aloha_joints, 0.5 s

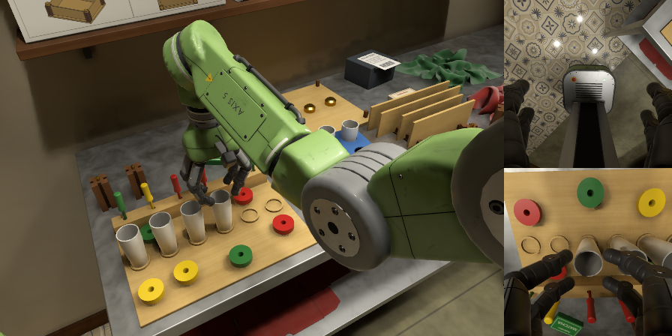R joints 30 -2 37 73 128 138 48, 445 -407 114, 0 0 -100, 64 77 0, 33, tips 18 -24 146, 18 25 146, -18 25 146, -18 -24 146. L joints -31 -34 88 59 119 149 -120, 388 15 218, 0 0 -100, 0 -100 0, 126, tips 18 74 147, 18 -74 147, -18 -74 147, -18 74 147. Torso joints 807. Base. Camera 178 0 554, 34 -70 -63, -92 -39 -6
[-0.535, -0.600, 1.540, 1.032, 2.081, 2.595, -2.096, 1.00, 0.018, 0.074, 0.147, 0.018, -0.074, 0.147, -0.018, -0.074, 0.147, -0.018, 0.074, 0.147, 0.522, -0.042, 0.641, 1.283, 2.231, 2.402, 0.829, 0.26, 0.018, -0.024, 0.146, 0.018, 0.025, 0.146, -0.018, 0.025, 0.146, -0.018, -0.024, 0.146, 0.807, 0.000, 0.000, 0.000]

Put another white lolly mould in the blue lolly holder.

[-0.536, -0.601, 1.540, 1.032, 2.081, 2.595, -2.096, 1.00, 0.018, 0.074, 0.147, 0.018, -0.074, 0.147, -0.018, -0.074, 0.147, -0.018, 0.074, 0.147, 0.524, -0.017, 0.560, 1.281, 2.306, 2.294, 0.902, 0.18, 0.018, -0.019, 0.146, 0.018, 0.020, 0.146, -0.018, 0.019, 0.146, -0.018, -0.019, 0.146, 0.807, 0.000, 0.000, 0.001]
